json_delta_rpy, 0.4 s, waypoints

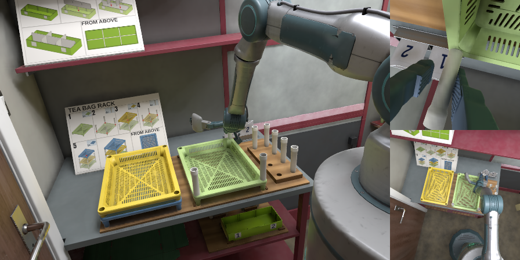R 785 -164 93, 73 -37 -57, 44 90 -2, 34. Base. Camera -103 452 612, 81 -41 -42, -49 -87 -10

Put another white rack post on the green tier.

{"arm": {"position": {"x": -28.1, "y": 15.5, "z": 21.6}, "rotation": {"roll": 0.3, "pitch": 0.0, "yaw": 0.0}}, "base": {"forward": 0.1, "left": 0.2, "turn_left": 0.0}}
